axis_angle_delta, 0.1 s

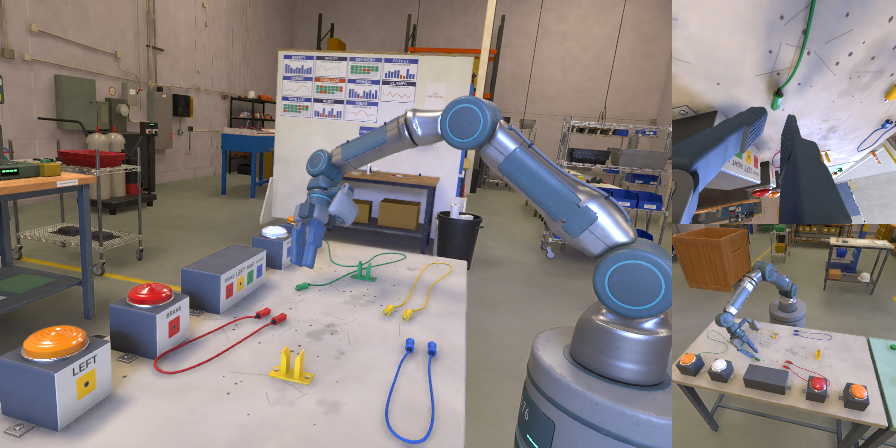R 638 -217 66, 8 53 -84, -75 59 30, 23. Base. Camera 546 782 384, 3 -98 -22, -100 -5 7

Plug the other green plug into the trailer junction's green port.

position: 0.0 0.5 -0.5; rotation: 0.32 -0.19 0.93 1.3
base: 0.0 0.0 0.0
